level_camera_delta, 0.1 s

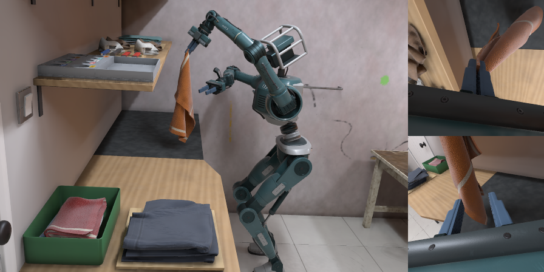R 28 432 2129, -68 24 -69, -71 0 70, 42. L -68 207 1995, -56 83 -2, 77 51 -38, 3. Base. Camera 1516, 2 31 95, 100 -6 0

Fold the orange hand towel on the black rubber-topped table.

R500500500 L500500500500500500497 B500500500
